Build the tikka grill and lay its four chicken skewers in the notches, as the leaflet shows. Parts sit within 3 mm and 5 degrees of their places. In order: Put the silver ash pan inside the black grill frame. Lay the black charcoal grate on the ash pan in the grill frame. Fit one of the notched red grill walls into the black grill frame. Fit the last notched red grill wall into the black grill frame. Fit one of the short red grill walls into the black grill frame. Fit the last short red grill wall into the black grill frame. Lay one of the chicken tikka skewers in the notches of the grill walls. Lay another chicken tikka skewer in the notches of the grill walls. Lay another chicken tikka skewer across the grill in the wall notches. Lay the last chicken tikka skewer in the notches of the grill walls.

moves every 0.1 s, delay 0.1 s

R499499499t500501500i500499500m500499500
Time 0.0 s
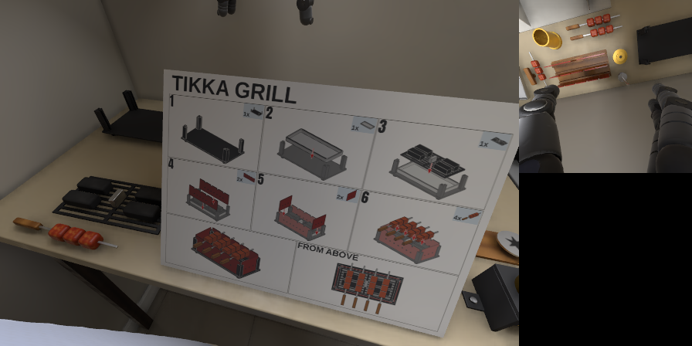C544 R497522390500600501413500550152t500408677i515590678m485590678e552447293

R503501498t500509500i500491500m500491500e504499499
R509504495t500512500i500488500m500488500e510495494
R521510491t500511500i500489500m500489500e522491486
R533516487500499500500t500509499i500490499m500490499e533488479
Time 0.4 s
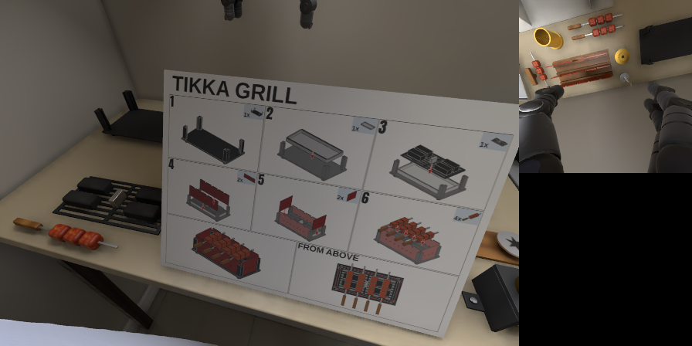C544 R500524389500600501413500550140t500418677i515580679m485580679e554446291

R545521482t500507500i500496500m500496500e545490479
R550523480500499500500t500506500i500496500m500496500e555498484
R553524480500498500500t500498501i500498500m500498500e559504487
R552524480t500508502i500488501m500488501e556506487
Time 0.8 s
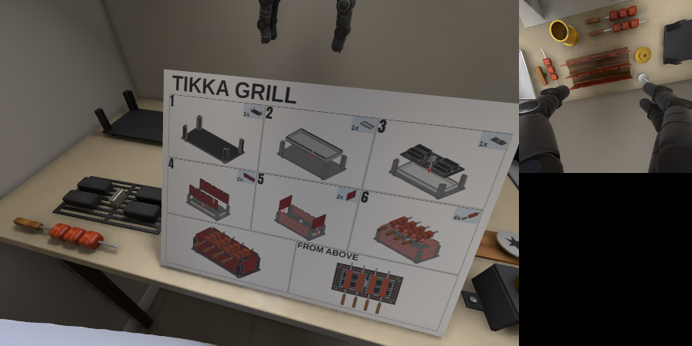C544 R520534382500600501413500548125t500427677i515574678m485574678e572442283

R551523480500499500500t500501500i500497500m500497500e551507485
R551523480500499500500i500499500m500499500e548508484
R552523480499499500500t500511500i500493501m500493501e545509483
R551523480499499500500t500499499i500502499m500502499e542509483
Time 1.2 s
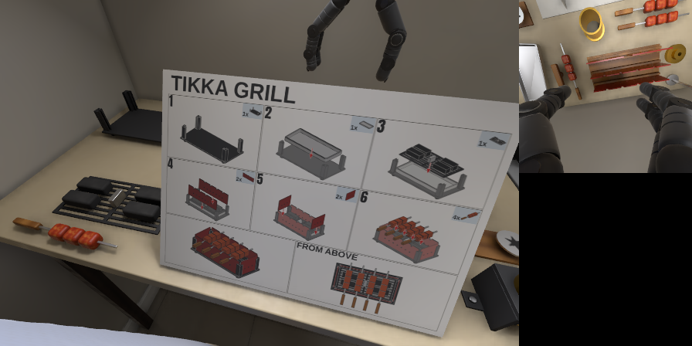C544 R540544375500600501412499547117t500429678i515568679m485568679e595445276

R551524480500498499500i500503499m500503499e540510482
R551524480500498499500e541513482
R551523480t500497499e543518484
R551523481499499500500i500501500m500501500e541518483
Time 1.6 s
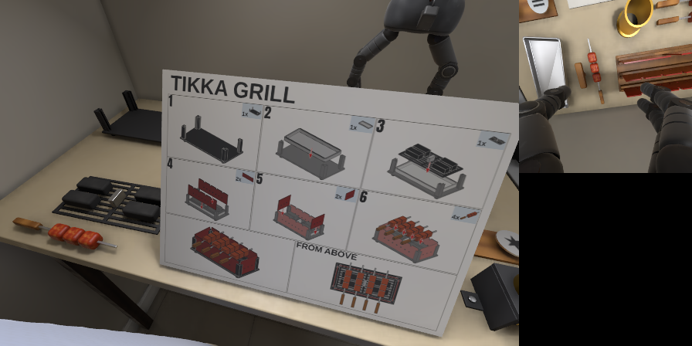C544 R566556365500600501411499545119t500428677i515570678m485570678e614449267

R551524481e536515481
R550525481500499499500e532514480
R547524481e529514481
R543523483500499499500e526515483
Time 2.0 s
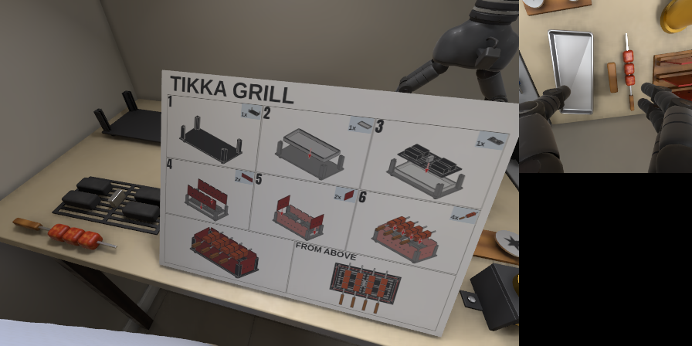C544 R586566358499600500410499544120t500428676i515571678m485571678e630456258

R535521486e522514487
R527518489500499499500e517512491
R518513493e511508495
R510509495
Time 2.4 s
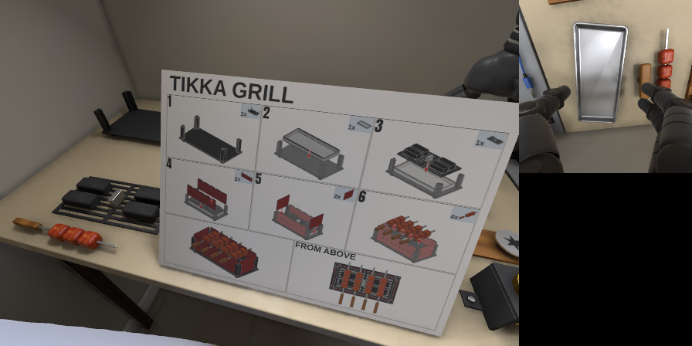C544 R602576352500600501409499542120t500428676i515571678m485571678e640462251

R505504497
hold
hold
hold
hold
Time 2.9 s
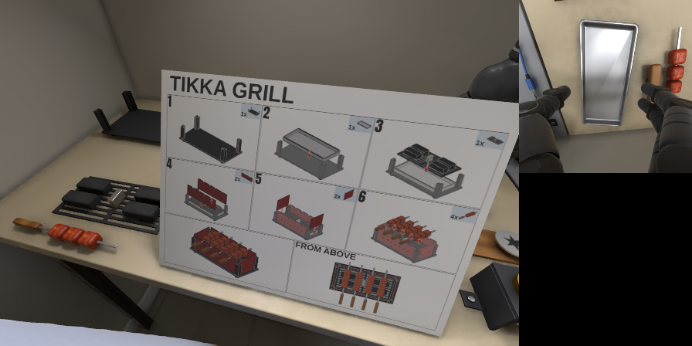C544 R606578351500600500409500542120t500428676i515570678m485570678e642463250

hold
R498498500
R497497500
hold
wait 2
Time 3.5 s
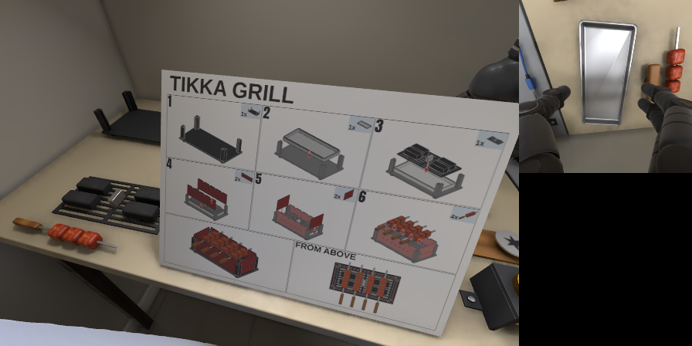C544 R605578351500600500409500542120t500428676i515570678m485570678e642463250

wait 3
R500504499
R500510498
R500516497
R500518498
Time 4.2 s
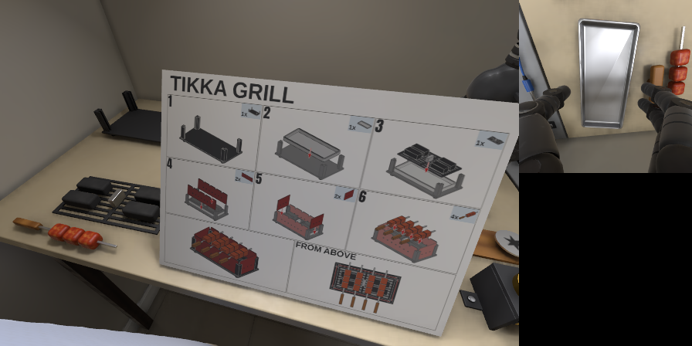C544 R606581351500600500409500542120t500428676i515570678m485570678e643464250

R500518498
R499516499500499500500e504508506
R498511500
R498505500500500500500t500505500i500496500m500496500
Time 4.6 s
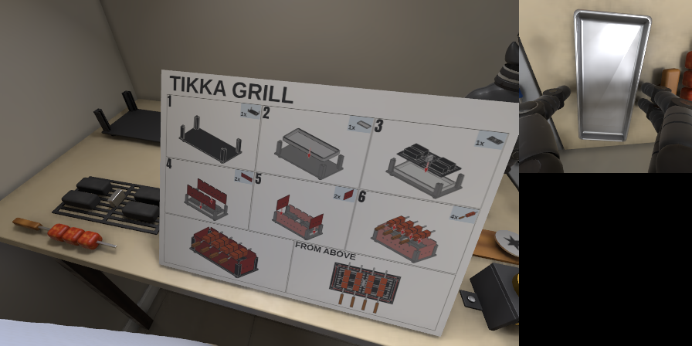C544 R606589350500600500409500541120t500428676i515570678m485570678e645468253

R499502499t500513500i500488500m500488500
R499501499i500488500m500488500
Ri500489500m500489500
Rt500494500i500499500m500499500
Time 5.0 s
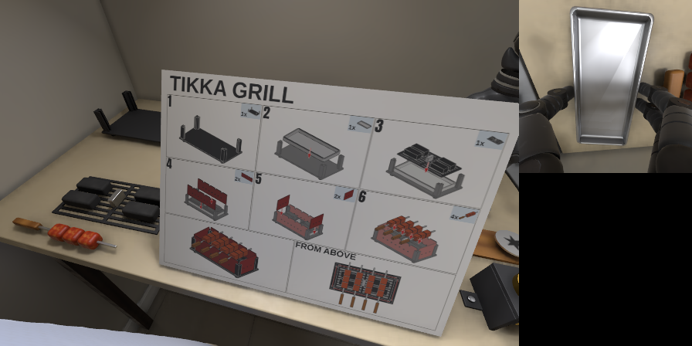C544 R606591350500600500409500542103t500437676i515563678m485563678e646469253

R499499500t500506501i500491501m500491501
Rt500520500i500482500m500483500
Rt500531498i500475499m500475499
Rm500476499
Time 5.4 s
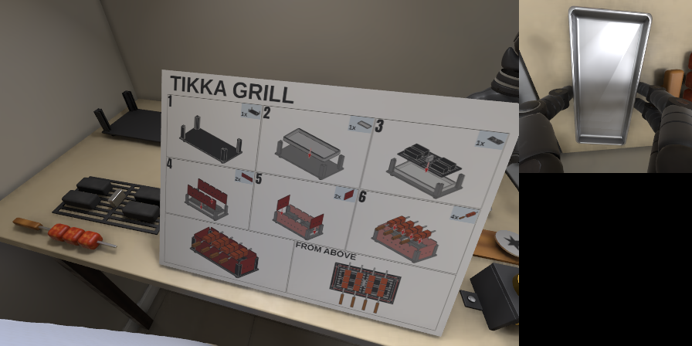C544 R606591350500600500409500542101t500437677i515560678m485560678e646469253

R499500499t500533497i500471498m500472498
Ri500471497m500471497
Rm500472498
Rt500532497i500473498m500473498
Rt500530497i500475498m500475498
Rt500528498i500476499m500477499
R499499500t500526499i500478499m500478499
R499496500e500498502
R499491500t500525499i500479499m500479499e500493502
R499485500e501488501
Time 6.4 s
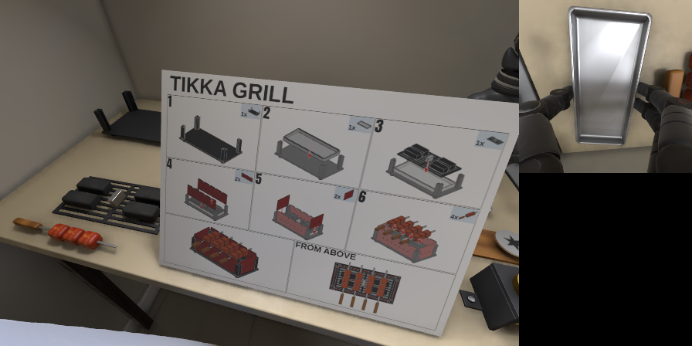C544 R606591350500600500409500542100t500437677i515559678m485559678e646469253

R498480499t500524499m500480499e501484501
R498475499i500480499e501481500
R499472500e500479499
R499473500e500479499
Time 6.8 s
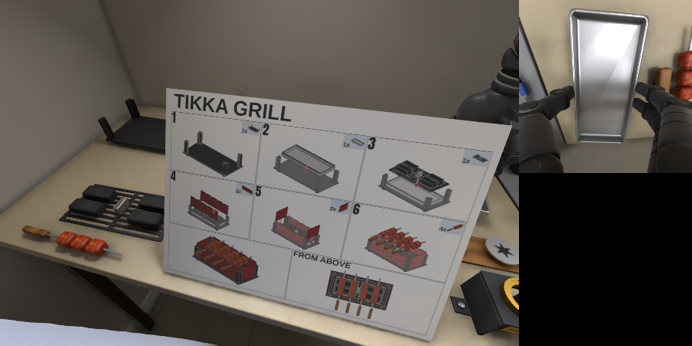C544 R606591350500600500409500542100t500437677i515559678m485559678e646469253

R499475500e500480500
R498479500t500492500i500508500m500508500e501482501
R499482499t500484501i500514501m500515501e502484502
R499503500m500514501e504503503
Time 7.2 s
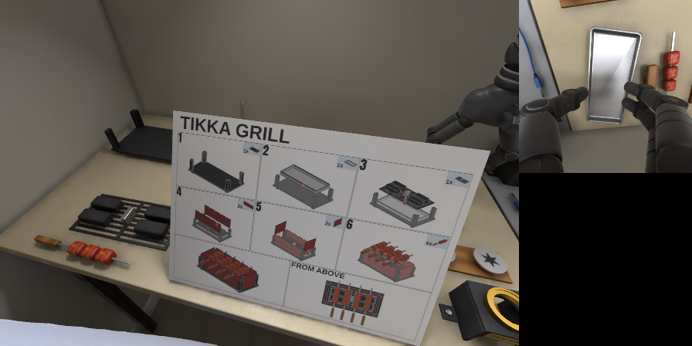C544 R606589350500600500409500542061t500458676i515542677m485541677e645468253

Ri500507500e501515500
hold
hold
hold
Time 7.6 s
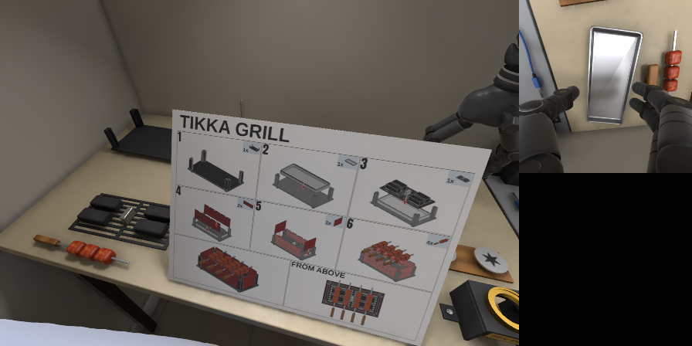C544 R606589350500600500409500542090t500443677i515555678m485555678e645468252

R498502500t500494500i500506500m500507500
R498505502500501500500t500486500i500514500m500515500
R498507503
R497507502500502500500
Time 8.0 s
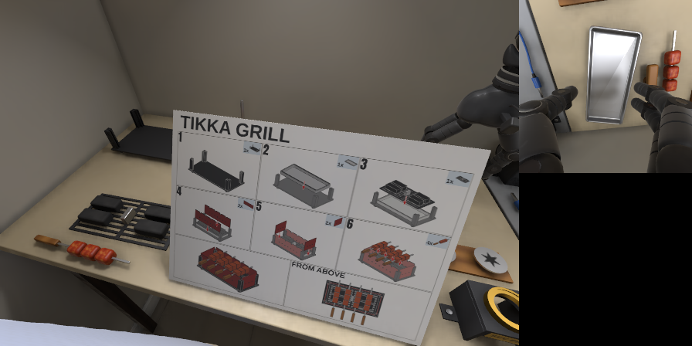C544 R606590351500600500409500542101t500438677i515561678m485561678e646469253

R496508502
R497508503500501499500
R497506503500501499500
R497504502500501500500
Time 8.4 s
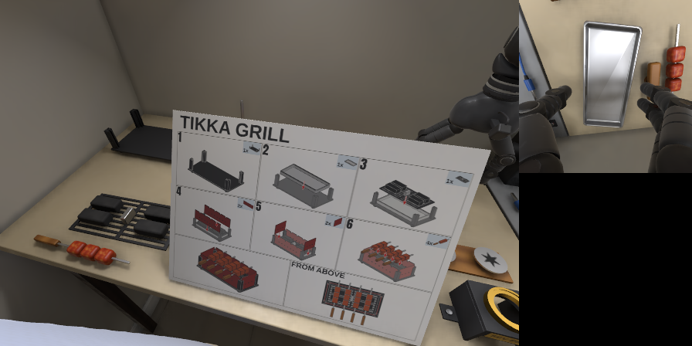C544 R605594352500600500410500544117t500429677i515569678m485570678e646471256

R498502500
hold
hold
hold
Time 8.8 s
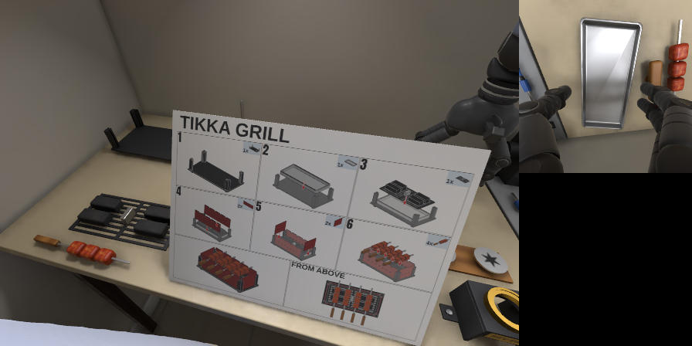C544 R605596352500600500411500545118t500429677i515569678m485570678e646472257

hold
hold
hold
R498498500
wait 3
R499505500
R499513500e503507505
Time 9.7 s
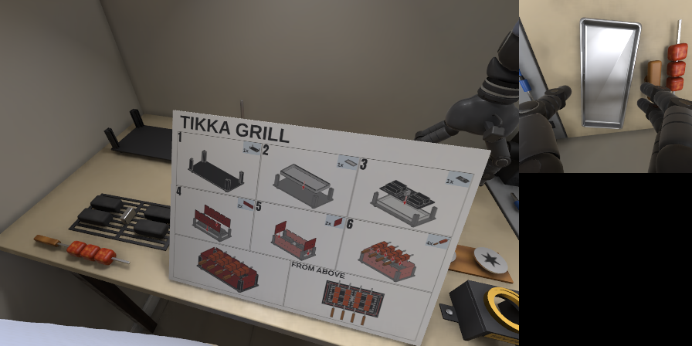C544 R604595353500600500411500545118t500429677i515569678m485570678e646472257

R499518500e506511506
R499518500e511518507
R499514499e514521505
R499509499t500506500i500496500m500496500e512518503
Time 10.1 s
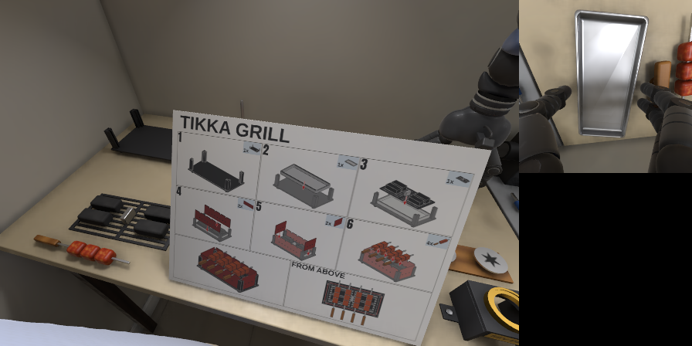C544 R605603353500600500411500545118t500429677i515569678m485570678e648476260

R498504499t500514500i500488500m500489500e507511502
R498501500i500488500m500489500
Rt500508500i500495500m500489500
Rt500497500m500499500
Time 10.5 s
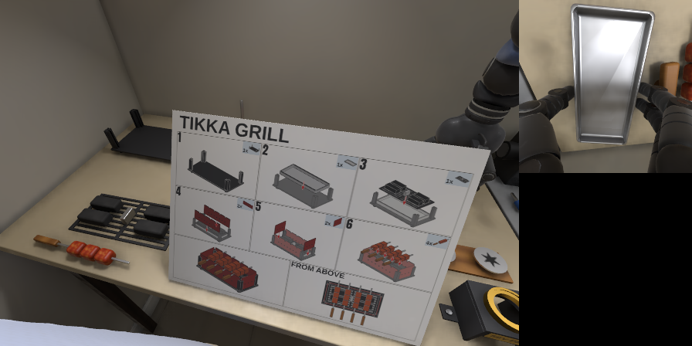C544 R604606353500600500411500545103t500438677i515563678m485563678e651481261

Rt500504501i500493501m500495501
Rt500511501i500488501m500491501
Rt500514500i500488501m500490501
Rt500517499i500485500m500487500
R499499499
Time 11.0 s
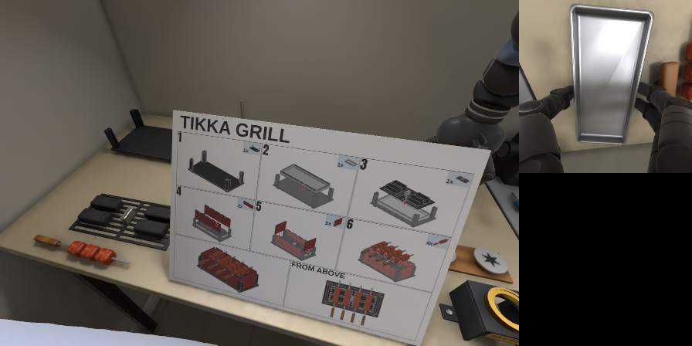C544 R605606353500600500411500545102t500437678i515561678m485561678e651481261

R499494499m500487500
R499487500
R498479500
R497475498
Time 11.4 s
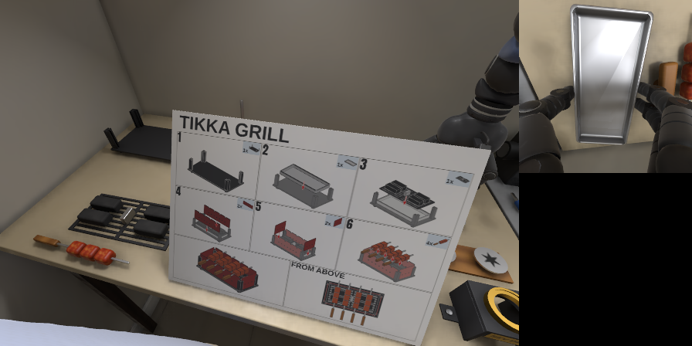C544 R605605352500600500411500545101t500438677i515561678m485561678e651480260

R497471496
R498470495e496487489
R498476496e496489491
R498485498e498494496
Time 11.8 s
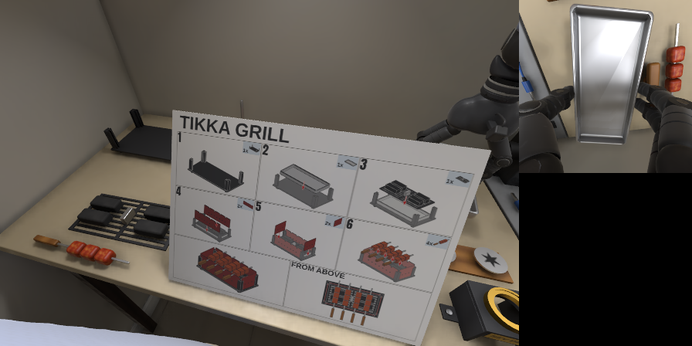C544 R604593351500600500411500545101t500438677i515561678m485561678e649475256

R499493499e500499499
Re501501500
hold
hold
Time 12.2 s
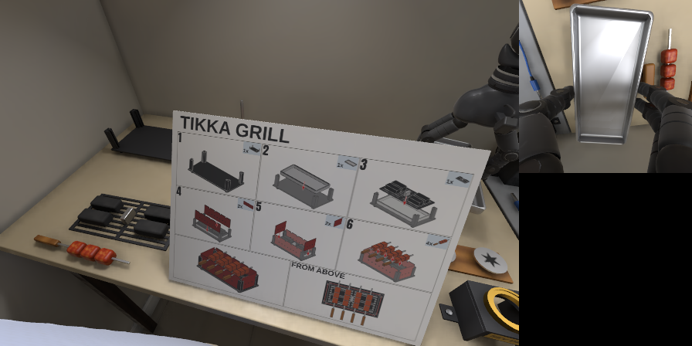C544 R604590351500600500411500545101t500438677i515561678m485561678e648473254

R498497500
R498494500
R499490500e501493500
R499485499e501487500
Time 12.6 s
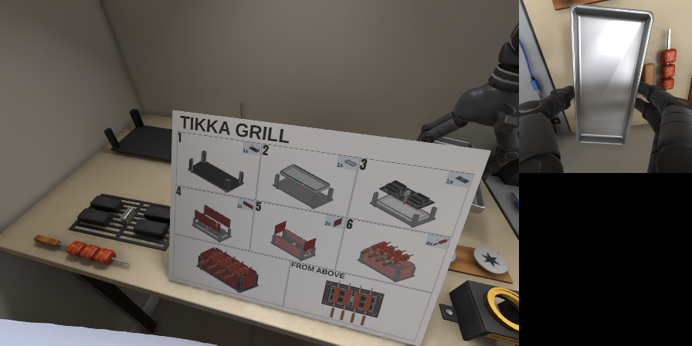C544 R604589351500600500411500545101t500438677i515561678m485561678e648473254

R498480499e502483500
R498477500e501482500
R499472500e500480499
R499474500e501481499
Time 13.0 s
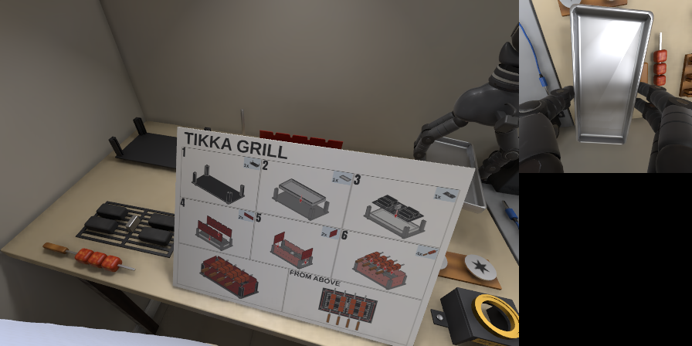C544 R604589351500600500411500545101t500438677i515561678m485561678e648473254

R499477500e501481500
R498479500e501482501
R498477499e501482500
R498478499e502482500
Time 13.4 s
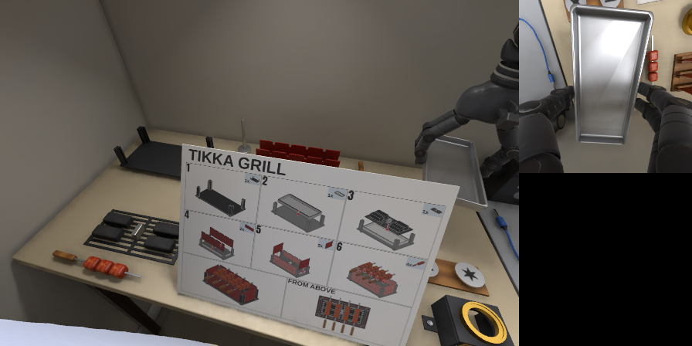C544 R604588351500600500411500545101t500438677i515561678m485561678e648472254

R499477499e502481500
R499476500e501480500
R498477500e501481500
R498479500e501482501
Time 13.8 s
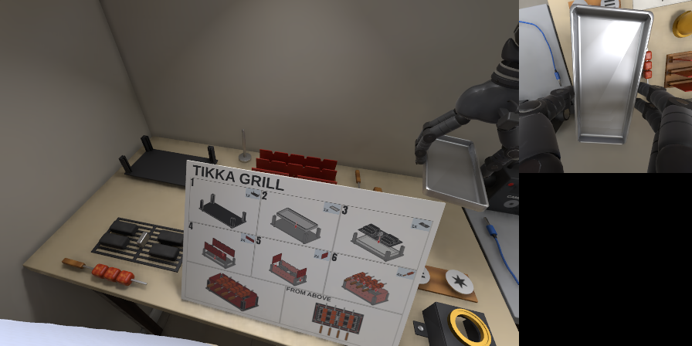C544 R604588351500600500411500545101t500438677i515561678m485561678e648473254

R498478500e502482500
R499478499e502482500
R499478499e502481500
R498476500e501480500
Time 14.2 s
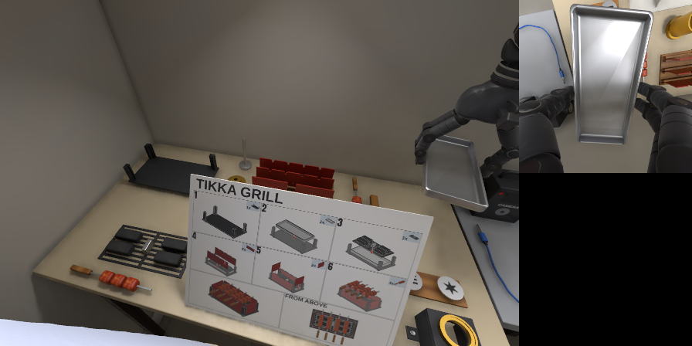C544 R604588350500600500411500545101t500438677i515561678m485561678e648473254

R498477500e501481500
R498479499e502482500
R499478499e502482500
R499477500e501481500
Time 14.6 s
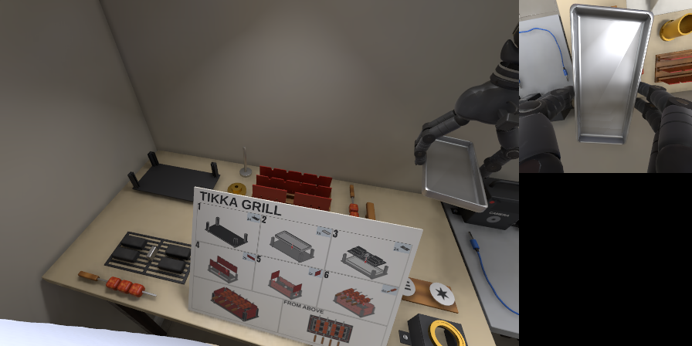C544 R604588350500600500411500545101t500438677i515561678m485561678e648473254

R498478500e501482500
R498479500e502483501
R498483499e503484502
R498488499e502489502
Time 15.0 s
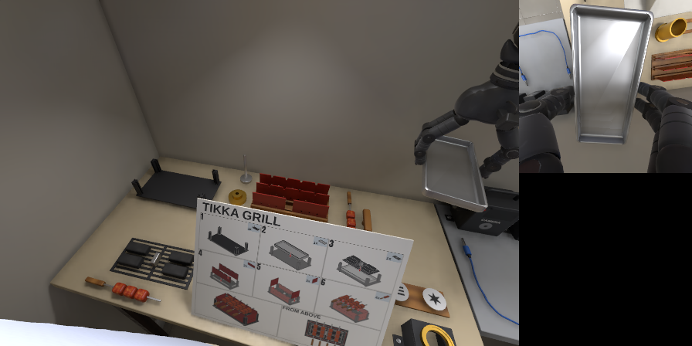C544 R604588351500600500411500545101t500438677i515561678m485561678e648473254

Re502496501
R499497500
hold
hold
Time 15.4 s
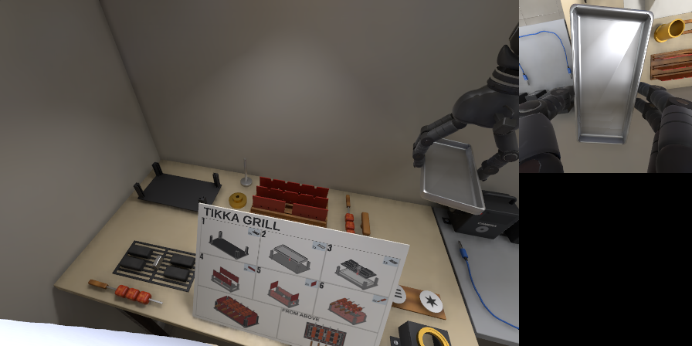C544 R604590351500600500411500545101t500438677i515561678m485561678e648473255

hold
B498502503
B492508513
B483517528
B474525543
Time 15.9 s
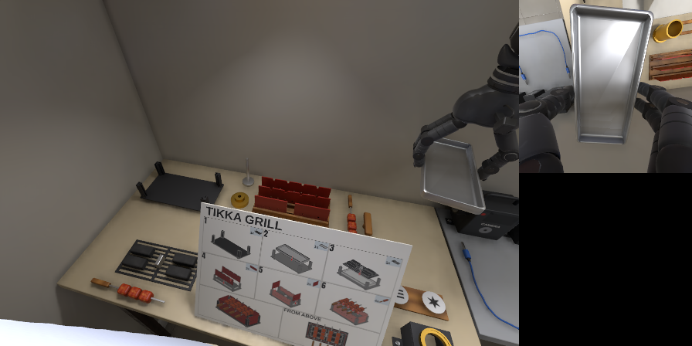C544 R603590351500600500411500545101t500438677i515561678m485561678e646473255

B467532555
B461537565
B457539569
B456541571
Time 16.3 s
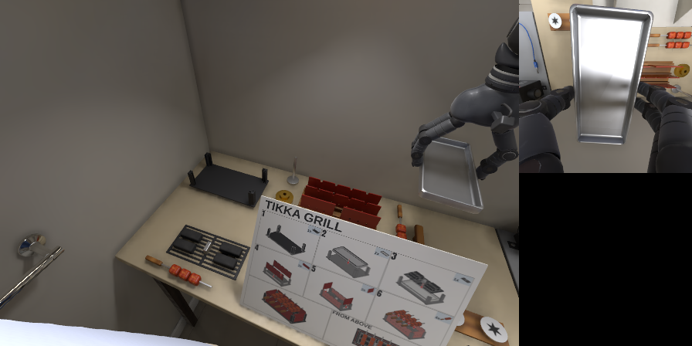C544 R603590350500600500411500545101t500438677i515561678m485561678e647472254

B459539567
B463534560
B469529550
B479521537
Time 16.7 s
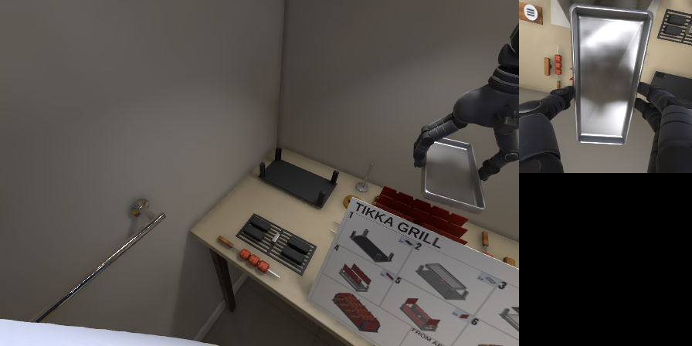C544 R604590350500600500411501545101t500438677i515561678m485561678e649473254

B488512521
hold
hold
hold
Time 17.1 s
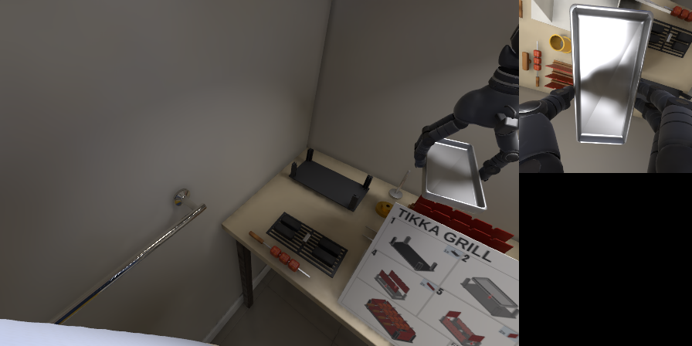C544 R605590351501600500411501545101t500438677i515561678m485561678e650473254

hold
hold
hold
hold
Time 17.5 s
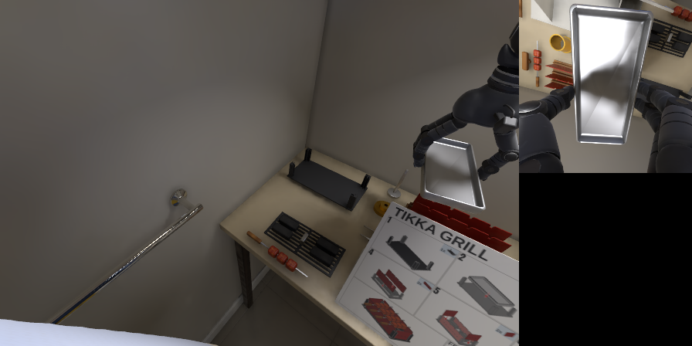C544 R604590351500600500411500545101t500438677i515561678m485561678e648473255

hold
R495502503500497500500
R488507508500493500500
R478514517500486500500
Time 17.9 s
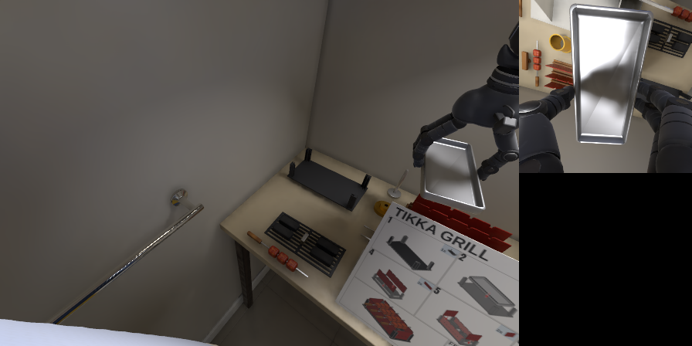C544 R603590351500600500410500543101t500438677i515561678m485561678e648473256

R470521525500480500500e484507536
R464527530500476500500e479509544
R461528532500474500500e476511546
R459529532500472501500e473513547
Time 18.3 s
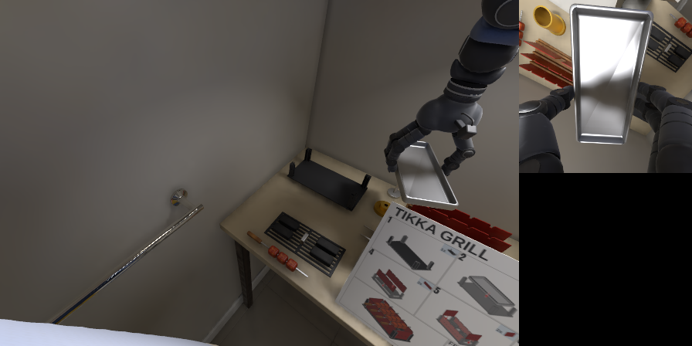C544 R592600361500600499401500517101t500438677i515561678m485561678e640476271

R459529532501472501500e471514546
R459528532501472501500e468514545
R458528532501472500500e465516544
R458529533501472500500e463517543
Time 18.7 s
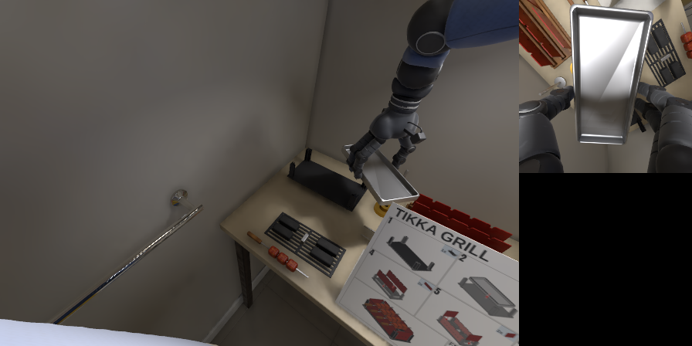C544 R575614375500600498403500475101t500438677i515561678m485561678e627481291

R459530532501473501500e462518541
R463528529501475501500
R467527525501478500500
R475523520501483500500
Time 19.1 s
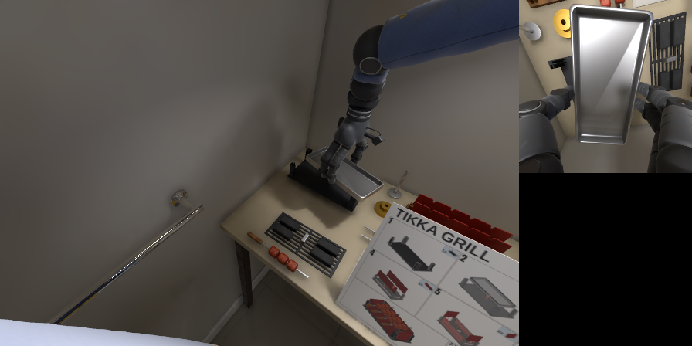C544 R558628389500600498421499439101t500438677i515561678m485561678e610488308

R481519515501487500500
R488512509501491500500
R492506505501495500500
R496501502
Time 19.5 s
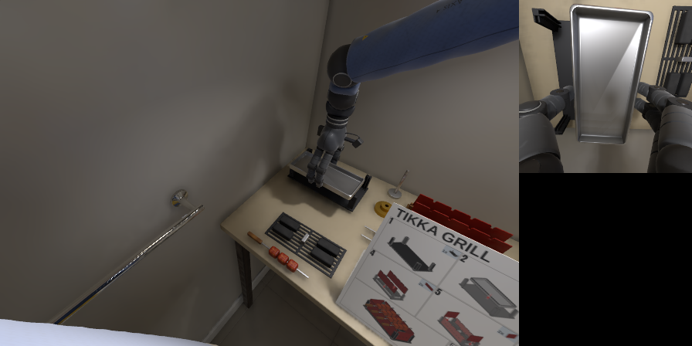C544 R550637396501600498435499424101t500438677i515561678m485561678e601494316

R498499500
hold
hold
hold
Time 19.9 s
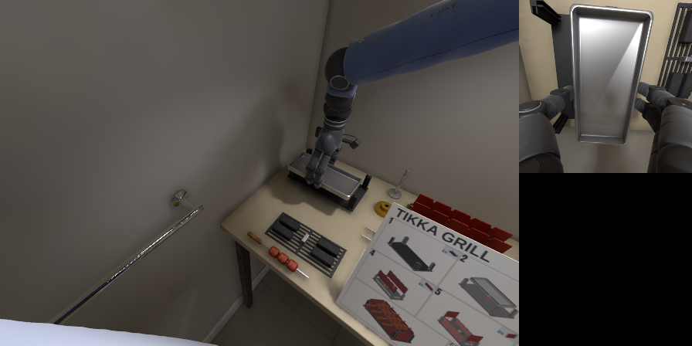C544 R549638396501600499437500423101t500438677i515561678m485561678e600494317

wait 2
R502498503
R505498508e496503503
R510499514e495505505
R513500518
